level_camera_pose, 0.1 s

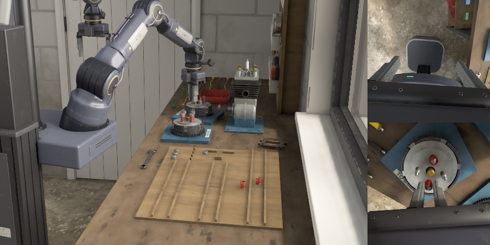R 41 581 2093, 0 100 0, 58 0 -82, 16. L -347 377 1996, 0 100 0, 94 0 -33, 110. Base. Camera 668, 0 31 95, 100 0 0
R510645773500600500558500418016 L413594749500600500594500467110 B500500500

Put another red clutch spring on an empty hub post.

R510645773500600500558500418031
